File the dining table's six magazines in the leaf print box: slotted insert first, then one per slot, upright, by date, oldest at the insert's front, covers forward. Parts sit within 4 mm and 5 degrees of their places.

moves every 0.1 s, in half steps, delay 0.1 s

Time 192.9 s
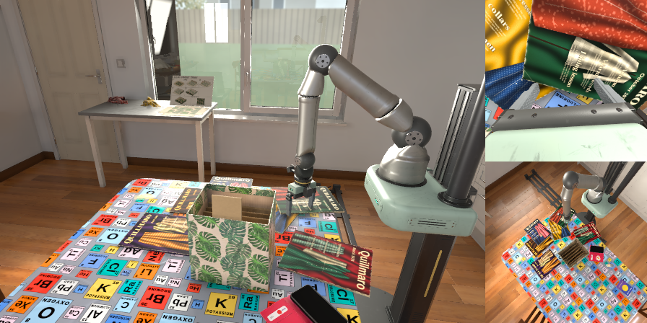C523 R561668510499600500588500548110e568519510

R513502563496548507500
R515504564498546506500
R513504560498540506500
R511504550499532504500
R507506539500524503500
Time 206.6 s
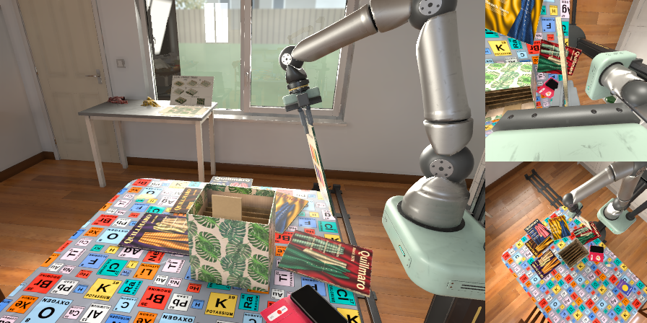C523 R552570472528593478596472501006e609484443

R448444478506452515500
R447446477504452514500
R446448474503450513500
R443452472504450514500e494502501
R441456468503452515500e490502502
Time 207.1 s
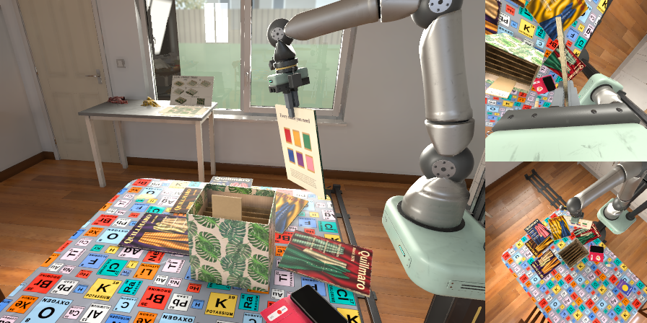C523 R537555466521598495588483545006e609484438

R440458466501452514500
R436462461501450514500
R434468461501452514500
R429476457500452516500
R424482454497452516500
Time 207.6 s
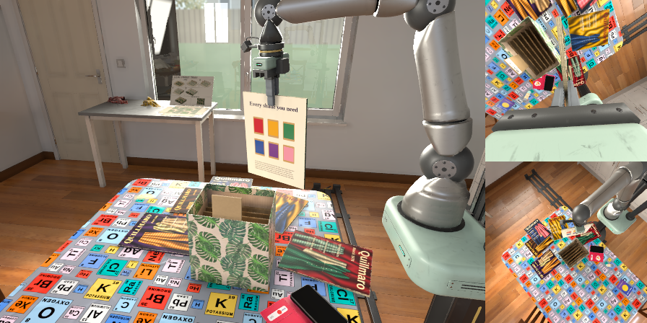C523 R519545456507600504559493581006e606485439

R427488453499456514500
R433492456499460514500
R448494465498468512500
R463494475498476509500
R479496488
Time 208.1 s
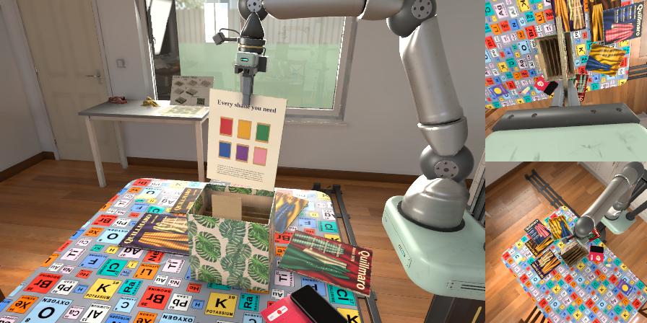C523 R503542445494600503527499596006e597488440

hold
R501498498500500500500
hold
hold
hold
R500520500501500498500
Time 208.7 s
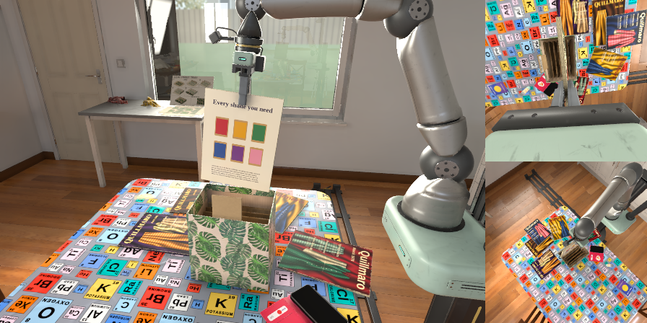C523 R500542443492600502522500598006e595489440

R503538500500500497500
R506538499
R508530499500500497500
R504528498
R494534501498500496500
